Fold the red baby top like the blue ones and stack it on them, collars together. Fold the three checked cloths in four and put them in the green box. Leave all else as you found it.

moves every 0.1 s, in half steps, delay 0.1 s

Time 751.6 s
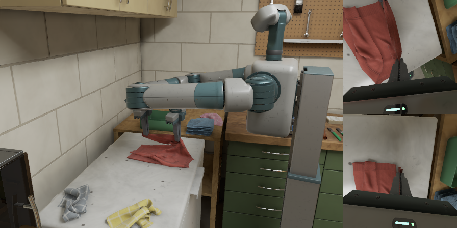C518 R466648619508598518541480589004e534579651 L510648597508598518551481584003e473566508

R481504454509496494500 L486502464511480492500e495516430
R483510454511496494500 L484508464511480492500
R483512456511496494500 L486510464511482492500
R483518456513496494500 L486514464511480492500
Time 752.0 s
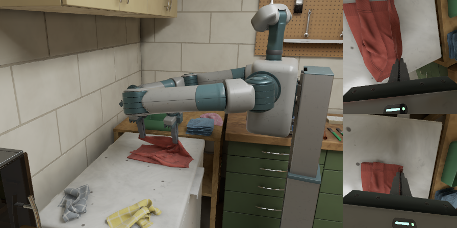C518 R462649611511597523538474589004e528578639 L507648591510597524539474588003e472568497

R481524456512496496500 L486518464511482494500
R481530456512496496500 L486522462511480494500
R483532456512494496500 L486524464511482494500
R486532460511494494500 L486528466511482494500
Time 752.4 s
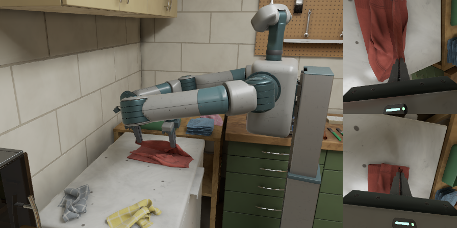C518 R459653603514594530534467588004e524579624 L504651585511594532528467590003e472573484

R486532464510496496500 L489528469509484494500
R490528473508498497500 L492524475508486497500
R493522481506498499500 L495518481506490497500
R498512490 L496510488
